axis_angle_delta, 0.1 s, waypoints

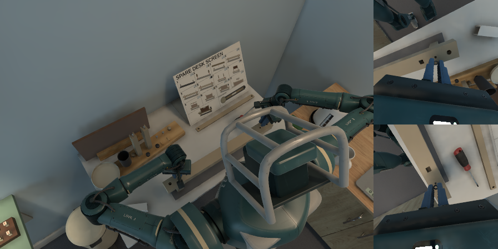R 307 -361 170, 5 17 -98, 97 -26 0, 10. L 315 111 165, 0 0 -100, 57 82 0, 11. Base. Camera -21 291 1220, 42 -29 -86, -56 -83 0

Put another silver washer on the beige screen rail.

right position: 0.2 0.0 -0.1; rotation: 0.54 0.84 -0.03 0.4; gripper: 0.0
left position: 0.1 0.0 0.0; rotation: 0.11 0.93 -0.35 0.1; gripper: 0.0
base: -0.1 0.0 0.0
